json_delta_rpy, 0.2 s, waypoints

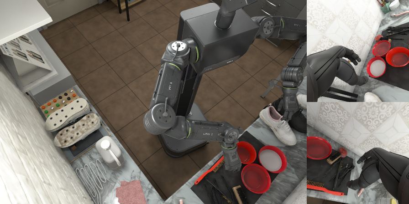R 522 -141 291, 0 0 -100, 100 3 0, 37, tips 13 5 105, 13 72 105, 5 37 63, -9 34 55, -18 33 50. L 420 214 321, 17 1 -99, -91 38 -15, 41, tips 13 -11 104, 20 -66 106, 5 -65 105, -8 -33 55, -18 -33 50. Base. Camera 598 -549 1271, -45 20 -87, 40 92 0

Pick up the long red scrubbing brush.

{"right": {"position": {"x": -26.3, "y": -10.4, "z": -110.0}, "rotation": {"roll": 0.2, "pitch": -0.1, "yaw": -1.5}, "grip": 0.22, "thumb": {"thumb_x": -1.0, "thumb_y": 6.1, "thumb_z": 0.0}, "index": {"index_x": 0.0, "index_y": -8.9, "index_z": 0.0}, "middle": {"middle_x": 0.2, "middle_y": 0.0, "middle_z": -0.6}, "ring": {"ring_x": 0.0, "ring_y": -1.0, "ring_z": 0.0}, "little": {"little_x": 0.0, "little_y": 1.0, "little_z": -0.1}}, "left": {"position": {"x": -5.3, "y": -24.9, "z": -5.0}, "rotation": {"roll": 2.3, "pitch": -9.4, "yaw": -17.0}, "grip": 0.38, "thumb": {"thumb_x": 0.0, "thumb_y": -10.4, "thumb_z": -1.0}, "index": {"index_x": 0.0, "index_y": 7.3, "index_z": -1.0}, "middle": {"middle_x": 0.0, "middle_y": 6.4, "middle_z": -1.0}, "ring": {"ring_x": 0.0, "ring_y": -0.1, "ring_z": -0.2}, "little": {"little_x": 0.0, "little_y": 0.0, "little_z": -1.0}}, "base": {"forward": 0.4, "left": 0.9, "turn_left": 0.0}}
